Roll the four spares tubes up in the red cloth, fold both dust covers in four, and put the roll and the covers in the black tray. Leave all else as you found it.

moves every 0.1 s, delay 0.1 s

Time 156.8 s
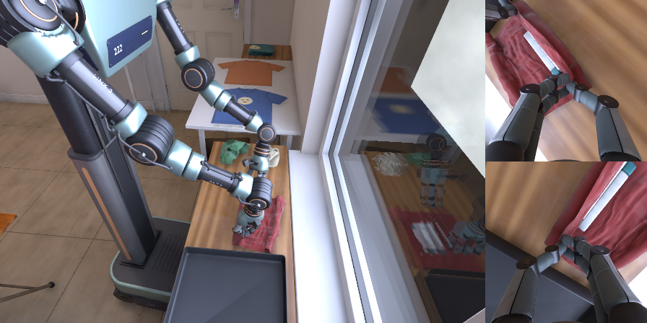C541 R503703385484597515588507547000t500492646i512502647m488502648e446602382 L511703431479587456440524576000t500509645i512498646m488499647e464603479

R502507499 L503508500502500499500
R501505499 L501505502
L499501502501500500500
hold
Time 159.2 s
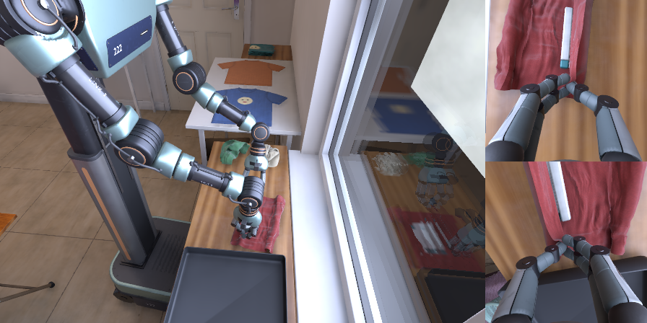C541 R503702384494599512591510461000t500492646i512502647m488502648e436607385 L511702431489588454401493509000t500509645i512498646m488499647e453608481

R499500500498517503500 L499500500502485508500
R500500500498517503500 L500500500502485508500
R501500500498517502500 L500500500502485508500
R500501500498516502500 L501500500502485508500
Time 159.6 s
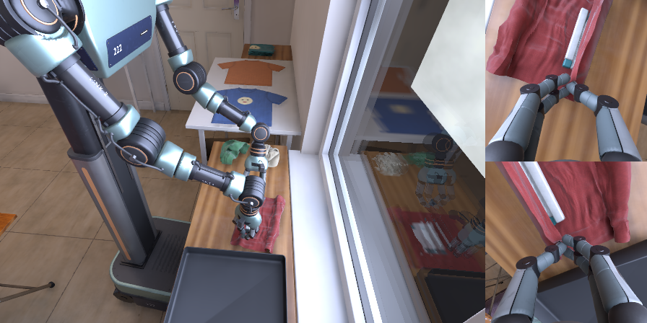C541 R503703384493599511577512438000t500492646i512502647m488502648e437607385 L511703431489589455403480485000t500509644i512498646m488499646e455608480

R500501500499516503500 L500501500502485508500
R500501501499517503500 L500501500502485508500
R501501500498517503500 L501502500502486509500
R500501500499516503500 L501502500502486509500
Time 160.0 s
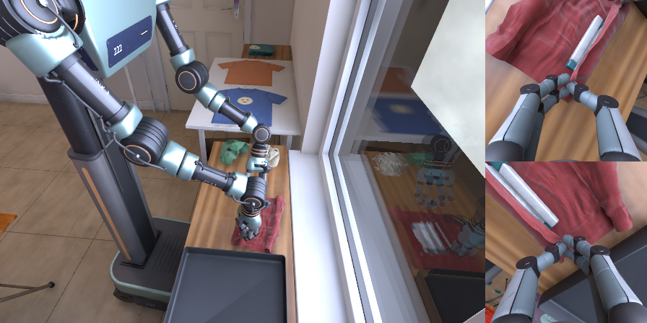C541 R503704384491599511559514420000t500492646i512502648m488502648e440605384 L512704431487589455412469464000t500509644i512498646m488500646e458606480

R500501500499513502500 L501501501502488507500
R500501500499509501500 L500500501501492505500
R499500500500505501500 L499499500501496503500
R499499500500502500500 L499499500
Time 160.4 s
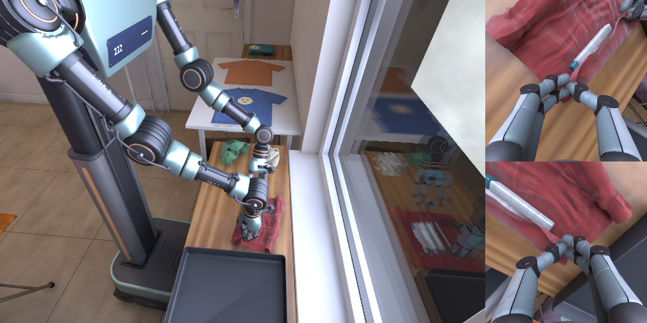C541 R504704384490599512546515412000t500492646i512502648m488502648e442604383 L512704431486589456421463452000t500509644i512498646m488500646e461605479

hold
hold
hold
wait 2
L499498501
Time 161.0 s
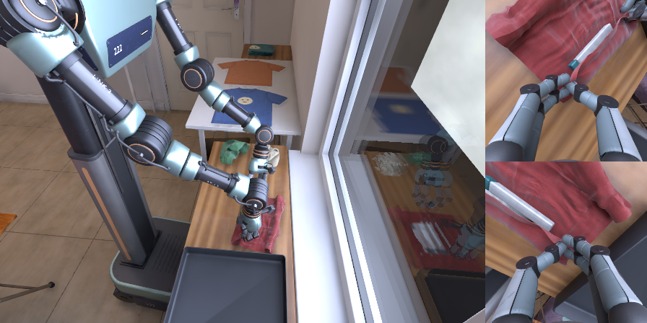C541 R504704384491599511546514412000t500492646i512502648m488502648e442604383 L512704431485589456421463452000t500509644i512498646m488500646e461605479

hold
hold
hold
hold
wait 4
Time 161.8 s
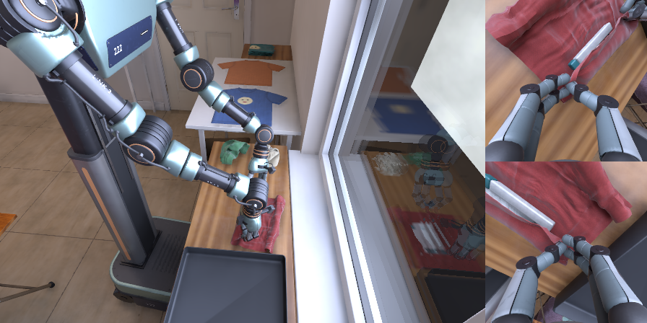C541 R504704384491599511546514412000t500492646i512502648m488502648e442604383 L512704431485589456421463452000t500509644i512498646m488500646e461605479

R500499500500501500500 L500499500500499500500
R501499499499502501500 L501499501501497501500
R502499498499504501500 L503499501501496502500
R504500498499505500500 L504500501501496502500
R503501498498505500500 L504500501502496501500
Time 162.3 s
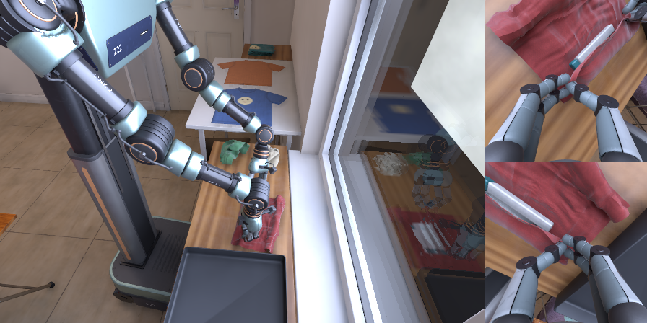C541 R505705383490599511542514410000t500492646i512502648m488502648e445603383 L514704431486589456423462448000t500509644i512498646m488500646e464603479

R503500498498504500500 L503500501502496501500
R502501499499503499500 L502501501501497501500
R501501499499503499500 L502502501501497500500
R501502499498503499500 L502502500501497499500
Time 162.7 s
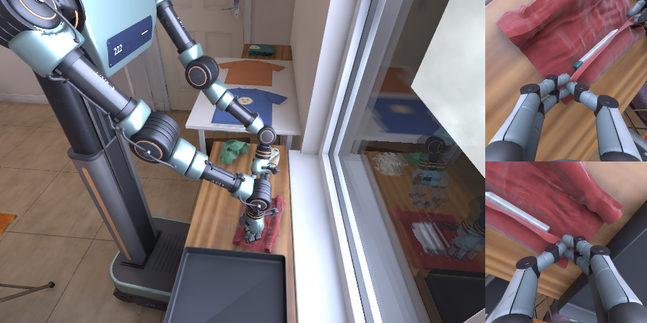C541 R507706383491599509536512408000t500492646i512502648m488502648e447601382 L516706431487590458427462443000t500509644i512498646m488500646e467601478

R502502500498503498500 L501502500501497499500
R500502500 L501502500501498499500
R500502500500501499500 L500501500
hold
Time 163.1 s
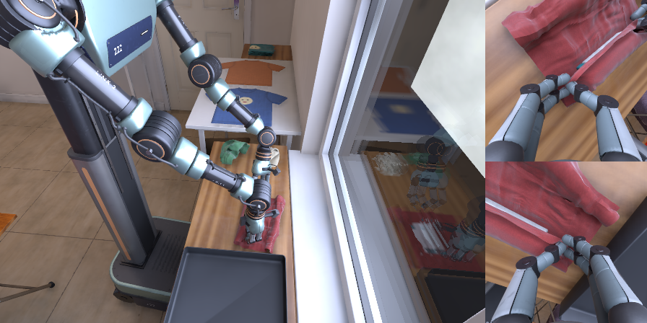C541 R507707383493599508534510406000t500492646i512502648m488502648e449599382 L516707431489590458428464440000t500509644i512498646m488500646e470599477

L499499501
hold
hold
hold
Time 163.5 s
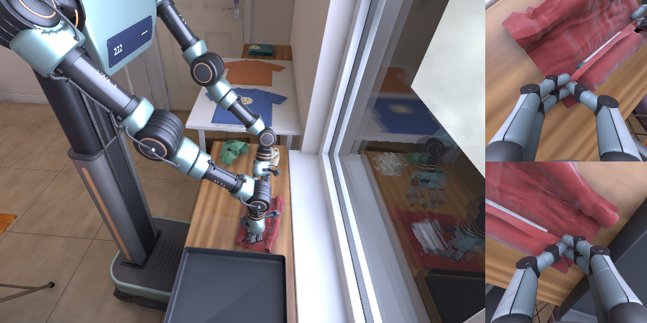C541 R508708383493599508533510406000t500492646i512502648m488502648e449599382 L517707431489590458428464440000t500509644i512498646m488500646e470599477

hold
hold
hold
hold
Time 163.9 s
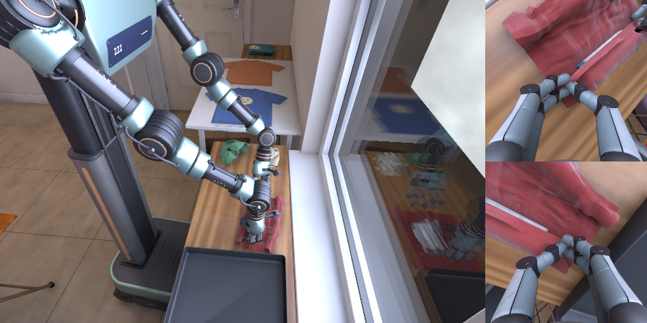C541 R508708383493599508533510406000t500492646i512502648m488502648e449599382 L517707431489590458428464440000t500509644i512498646m488500646e470599477

hold
hold
Lt500481490i500514493
Rt500506497i500497497m500496497 Lt500487494i500507496m500508495
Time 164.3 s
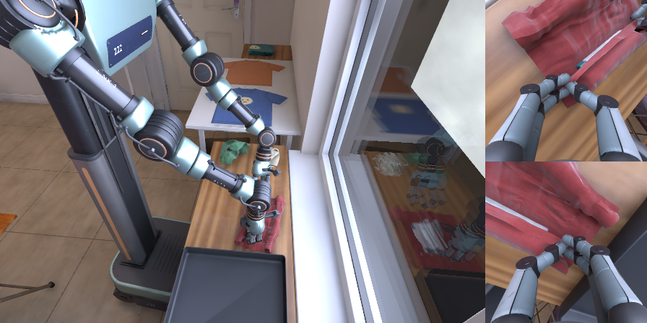C541 R508708383493599508533510406000t500492646i512502648m488502648e449599382 L517707431489590458428464440000t500509644i512498646m488500646e470599477

Rt500496499i500508499m500507499 Lt500500499i500494500m500493499
Rt500490499i500515499m500515499 Lt500509501i500485501m500483500
Rt500489500i500515500m500515500 Lt500512501i500484501m500482500
Rm500511500 Li500487501
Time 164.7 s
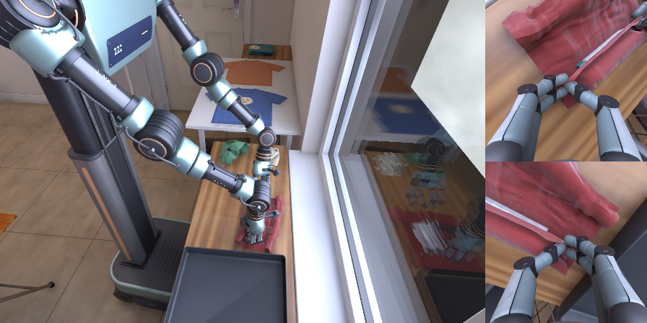C541 R508708383493599508533510406007t500486645i512511646m488511646e449599382 L517708431489590459428464440005t500513645i512490646m488490646e470599477

Ri500505500 Lt500505500i500494500m500494500
Rt500499500 Lt500501500i500499500
hold
hold
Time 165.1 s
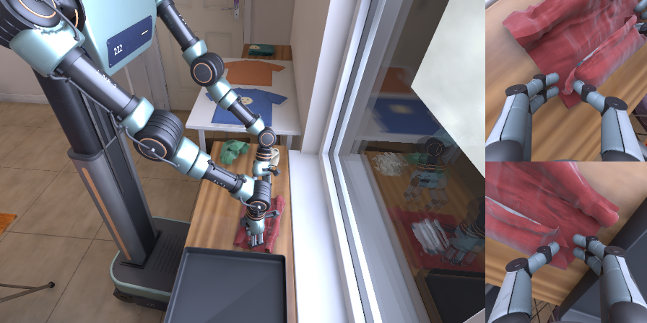C541 R508708383493599508533510406020t500481645i512518646m488518647e449599382 L517707431489590458428464440021t500520645i512482646m488481646e470599477

hold
hold
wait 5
R498498500
L498497501
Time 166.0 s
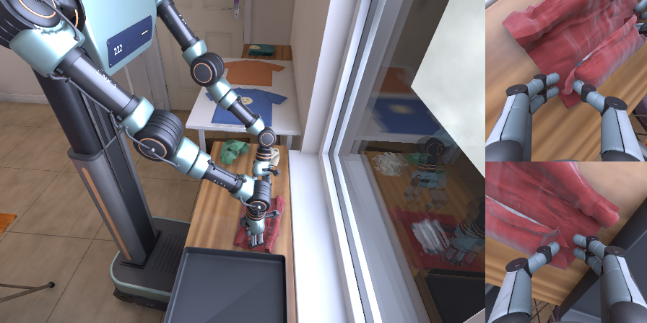C541 R508708383493599508533510406020t500481645i512518646m488518647e449599382 L517707431489590458428464440021t500520645i512482646m488481646e470599477

R497498500
hold
hold
hold
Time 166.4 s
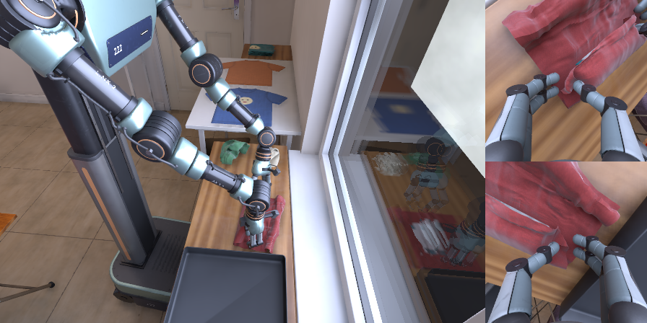C541 R507707383493599508533510406020t500481645i512518646m488518647e448600382 L516707431489590458428464440021t500520645i512482646m488481646e469600478

R499497499500500499500t500496500i500504500m500504500 L499497501500499499500t500505500i500495500m500495500
R499495499t500495500i500505500m500505500 L499496502499499499500
R498493498500500498500t500495500 L498493504499499498500i500495500
R499490497501500497500 L500490505499500498500
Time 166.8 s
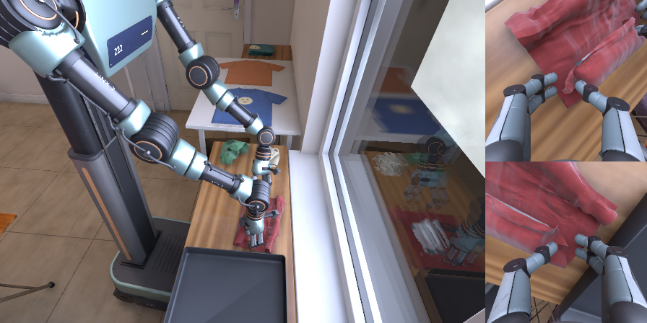C541 R508706382495600508534509406029t500477645i512522646m488522647e445603383 L517706432491590458429464440030t500524645i512478646m488477646e464603479

R499488496501500498500 L500488505499500498500
R500486496501499498500 L502485505500501498500
R501483496500497497500 L503483505501502497500
R502481495500495497500 L504481505502503496500
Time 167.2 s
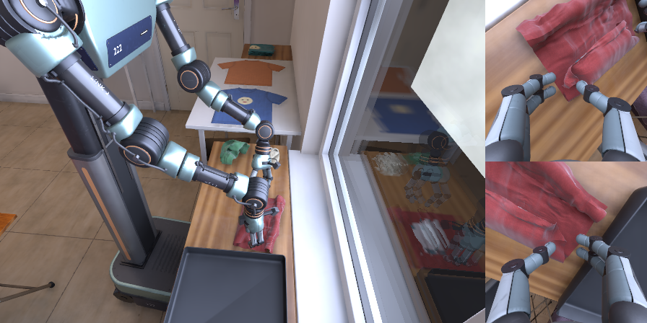C541 R508699380499600509537509407031t500475645i512523646m488523647e437607383 L518699434494591458426468441031t500524645i512476646m488477646e456607481

R502483496500495498500 L502483504502503496500
R501487496500496498500 L502486503501503496500
R501492498 L501492501
R500497500499499500500
